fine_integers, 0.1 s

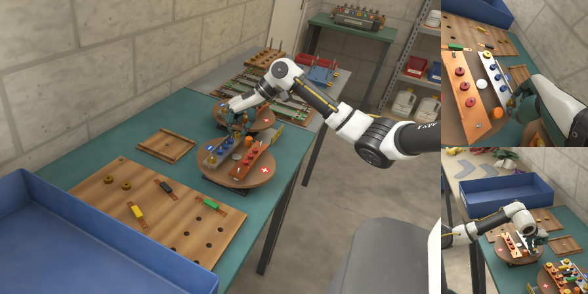R 520 -425 84, 2 1 -100, 82 57 2, 8, tips 15 30 124, 17 62 126, 6 43 73, -10 40 65, -21 39 58. Base. Camera 226 374 598, 33 -76 -56, -88 -46 12
52009,-42466,8390,14446,27795,332,799,1502,2979,12420,1695,6231,12573,593,4325,7336,-1007,4049,6469,-2131,3938,5834,0,0,0

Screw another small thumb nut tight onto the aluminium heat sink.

51958,-42507,8358,14449,27803,330,0,1862,6033,11226,2095,3379,11233,593,4322,7035,-1007,4035,6174,-2052,4003,5598,-15,-19,-6
